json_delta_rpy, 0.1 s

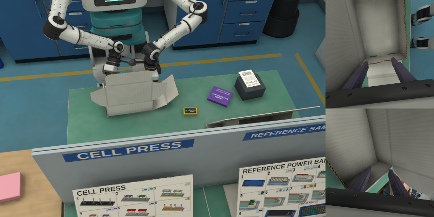R 504 -103 79, 67 -30 -68, 62 -27 73, 58. L 492 118 87, 2 -1 -100, -100 -2 -2, 77. Base. Camera 1465 -45 1272, -58 14 -81, 19 98 3

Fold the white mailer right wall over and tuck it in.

{"right": {"position": {"x": 0.5, "y": -0.4, "z": -5.8}, "rotation": {"roll": -0.6, "pitch": 0.9, "yaw": 0.3}}, "left": {"grip": 0.59}}
